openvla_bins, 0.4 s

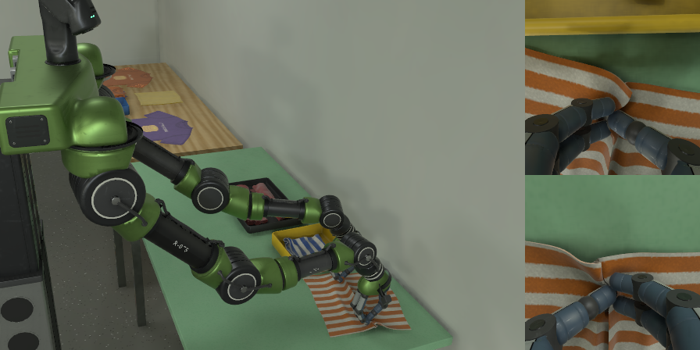R 286 388 1527, -9 91 41, -94 6 -34, 0, tips 0 -5 142, 12 6 144, -12 7 144. L 239 305 1698, -9 91 41, 96 -3 29, 0, tips 0 5 142, 12 -7 144, -12 -7 145. Base. Camera 1014, 3 -90 -43

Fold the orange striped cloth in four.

128 119 123 128 128 128 0 128 128 128 128 128 128 128 127 128 128 119 124 128 128 128 0 128 128 128 128 128 128 128 129 128 128 128 128
